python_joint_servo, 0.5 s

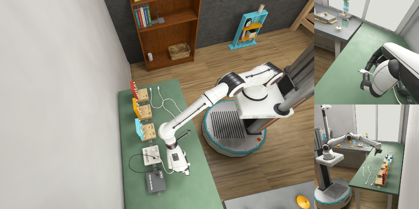R joints -29 62 53 -107 -83 122, 576 497 830, -30 5 -95, -11 99 9, 0, tips 24 51 154, 26 79 157, 9 64 89, -14 61 80, -31 59 72. Torso joints 478. Base. Camera 640 627 1818, 12 -50 -86, -99 -2 -12
arm.servo_j([-0.512, 1.078, 0.932, -1.874, -1.444, 2.123])
arm.gripper.move(0.000)
arm.move_thumb(0.024, 0.051, 0.154)
arm.move_index(0.026, 0.079, 0.157)
arm.move_middle(0.009, 0.064, 0.089)
arm.move_ring(-0.014, 0.061, 0.080)
arm.move_little(-0.031, 0.059, 0.072)
torso.move(0.478)
base.move(0.000, 0.000, 0.000)

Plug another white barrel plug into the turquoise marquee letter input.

arm.servo_j([-0.356, 0.855, 1.256, -1.789, -1.127, 1.357])
arm.move_thumb(0.025, 0.059, 0.151)
arm.move_index(0.028, 0.070, 0.152)
arm.move_middle(0.009, 0.064, 0.088)
arm.move_ring(-0.014, 0.062, 0.080)
